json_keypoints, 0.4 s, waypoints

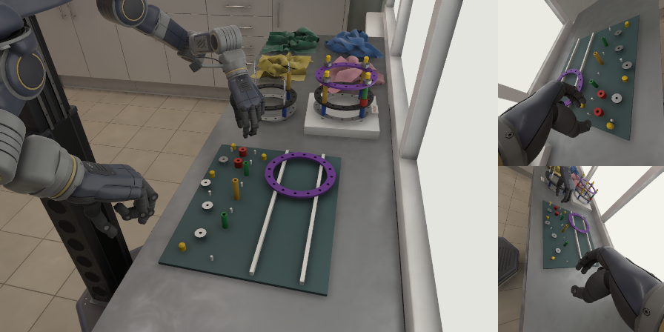R 368 -375 218, 0 0 -100, 57 82 0, 33, tips 14 23 125, 24 71 125, 6 71 126, -10 40 66, -21 39 59. L 426 116 90, 0 0 -100, -65 76 0, 35, tips 15 -22 125, 24 -72 126, 7 -71 125, -10 -40 66, -21 -39 60. Base. Camera 675 -721 641, -22 76 -62, 97 24 -4
{"right": {"points": [367.3, -374.1, 337.7, 352.7, -396.2, 217.7, 382.7, -352.9, 217.7], "thumb": [14.3, 23.0, 124.8], "index": [24.1, 70.7, 125.3], "middle": [6.4, 70.5, 125.8], "ring": [-9.8, 40.1, 66.0], "little": [-21.2, 38.8, 59.3]}, "left": {"points": [425.1, 115.8, 210.1, 407.7, 136.9, 90.1, 443.4, 95.6, 90.0], "thumb": [15.0, -21.8, 124.7], "index": [24.1, -71.7, 126.0], "middle": [6.5, -71.1, 125.5], "ring": [-9.7, -40.1, 65.9], "little": [-21.4, -38.7, 59.8]}, "base": [0.0, 0.0, 0.000]}

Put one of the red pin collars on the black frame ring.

{"right": {"points": [367.2, -374.0, 337.5, 352.8, -395.9, 217.5, 382.6, -352.7, 217.5], "thumb": [14.5, 22.5, 124.8], "middle": [6.3, 71.1, 125.7], "ring": [-9.9, 40.7, 65.3], "little": [-20.9, 38.8, 59.3]}, "left": {"points": [423.0, 102.7, 181.3, 407.4, 124.9, 61.3, 438.3, 80.6, 61.3], "thumb": [15.2, -21.1, 124.7], "middle": [6.5, -70.4, 125.4], "ring": [-9.8, -40.1, 65.8], "little": [-20.9, -39.2, 59.4]}}
